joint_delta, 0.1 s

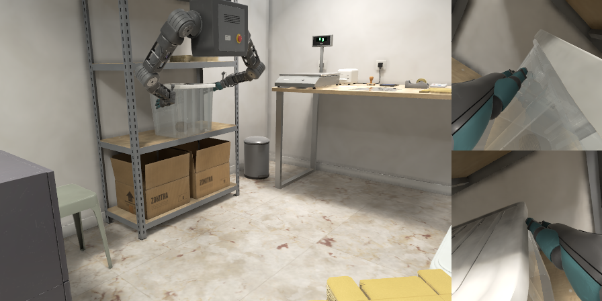R joints -8 43 19 70 108 -55 -14, 489 -531 870, 29 78 -55, 94 -35 -1, 28, tips 54 105 74, 27 143 97, 4 154 102, -18 145 98. L joints 42 10 -91 72 137 29 2, 520 -189 831, 17 -93 -33, -97 -21 9, 29, tips 53 -105 74, 27 -144 95, 4 -153 101, -18 -145 98. Torso joints 401. Base. Camera -1101 1616 1101, 53 -81 -24, -84 -55 -2

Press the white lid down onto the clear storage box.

R511505499481502487488503t504497502i500500500r500500500 L501531498532501495494502t504503503i500501501m499500500r500499499 B500500500
